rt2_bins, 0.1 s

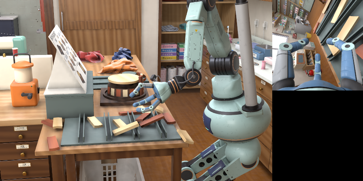R 409 335 139, 92 17 -36, -36 -2 -93, 56, tips 0 -36 146, 32 18 147, -31 18 146. Base. Camera 464 1737 633, -4 -95 -30, -100 4 0

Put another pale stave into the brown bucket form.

0 128 129 120 127 127 129 154 128 128 128 128 128 128 128 128 128 128 128 128
